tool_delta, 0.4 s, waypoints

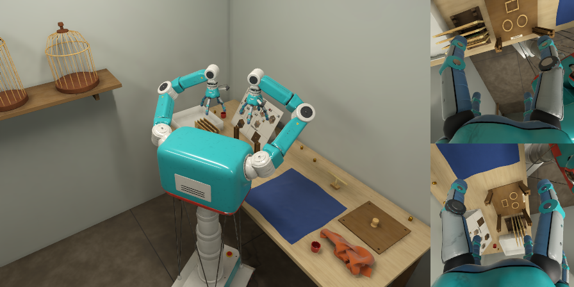R 182 889 1462, 0 100 0, -89 0 45, 126, tips 0 -73 123, 72 0 123, 0 72 123, -72 0 123. L -34 933 1632, 0 100 0, 89 0 -45, 126, tips 0 73 123, 73 0 123, 0 -73 123, -73 0 123. Base. Camera 1353, -1 59 81, 100 2 0

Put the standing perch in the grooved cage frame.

R499500500500500500500 L501500500 B508500500
